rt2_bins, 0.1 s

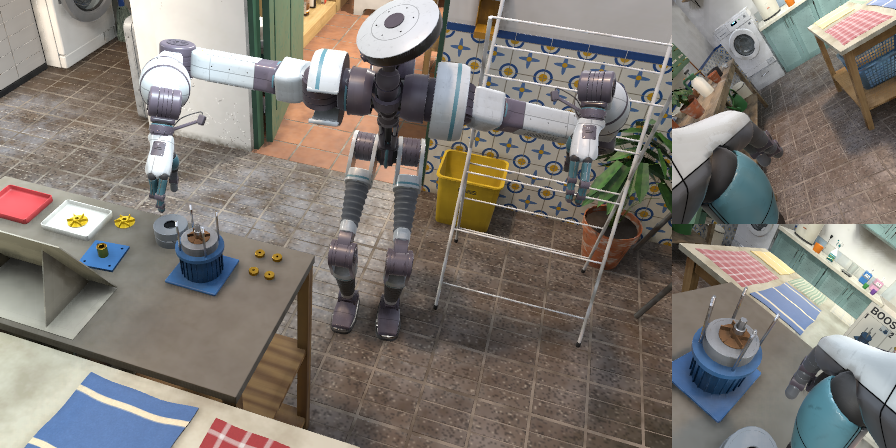R 598 -536 162, 0 0 -100, 100 2 0, 52, tips 21 7 153, 21 103 153, 8 54 93. L 415 527 258, 0 0 -100, -100 0 0, 119, tips 21 14 152, 30 -130 154, 6 -130 154. Base. Camera 1956 128 1253, -77 -11 -63, -17 98 4

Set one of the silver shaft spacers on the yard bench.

0 137 138 141 128 128 128 172 129 131 124 129 125 124 128 128 128 128 128 128 128 128 128 0 128 128 128 128 128 128 128 128 128 128 128 128
